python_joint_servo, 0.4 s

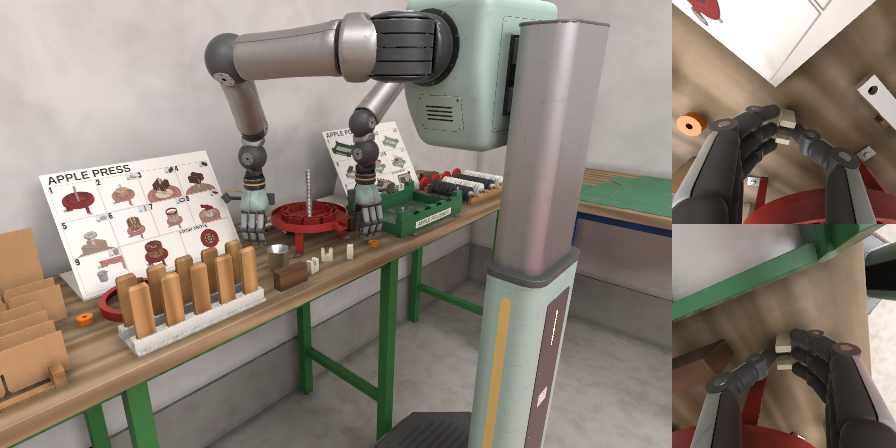R joints 91 9 -127 107 -54 -9 20, 396 -42 30, 0 -1 -100, -97 26 0, 16, tips 0 -18 144, 23 15 147, 0 16 147, -23 15 147. L joints 91 26 -128 80 -54 6 -88, 571 219 32, 0 1 -100, 58 -81 -1, 13, tips 0 16 145, 23 -14 147, 0 -15 147, -23 -14 147. Torso joints 826. Base. Camera -430 884 499, 67 -66 -34, -70 -71 -1
right.servo_j([1.589, 0.162, -2.218, 1.868, -0.949, -0.158, 0.343])
right.gripper.move(0.016)
right.move_thumb(0.000, -0.018, 0.144)
right.move_index(0.023, 0.015, 0.147)
right.move_middle(0.000, 0.016, 0.147)
right.move_ring(-0.023, 0.015, 0.147)
left.servo_j([1.589, 0.460, -2.230, 1.403, -0.937, 0.112, -1.542])
left.gripper.move(0.013)
left.move_thumb(0.000, 0.016, 0.145)
left.move_index(0.023, -0.014, 0.147)
left.move_middle(0.000, -0.015, 0.147)
left.move_ring(-0.023, -0.014, 0.147)
torso.move(0.826)
base.move(0.000, 0.000, 0.000)

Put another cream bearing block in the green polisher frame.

right.gripper.move(0.009)
right.move_thumb(0.000, -0.016, 0.145)
right.move_index(0.023, 0.011, 0.147)
right.move_middle(0.000, 0.012, 0.147)
right.move_ring(-0.023, 0.011, 0.147)
left.servo_j([1.589, 0.459, -2.230, 1.401, -0.936, 0.112, -1.541])
left.gripper.move(0.000)
left.move_thumb(0.000, 0.011, 0.143)
left.move_index(0.023, -0.012, 0.146)
left.move_middle(0.000, -0.011, 0.146)
left.move_ring(-0.023, -0.011, 0.145)
